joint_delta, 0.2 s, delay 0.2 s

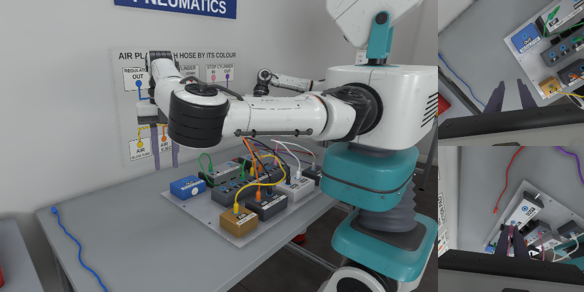R joints 80 29 -70 67 -74 91 -71, 533 -92 129, -18 49 -85, -94 -34 0, 13. L joints 105 75 -92 101 -84 102 -1, 419 421 171, 0 0 -100, -46 -89 0, 36. Torso joints 372. Base. Camera -167 799 462, 67 -66 -33, -70 -71 1

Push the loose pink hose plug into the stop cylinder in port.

R430460543408587512374487 B500500500
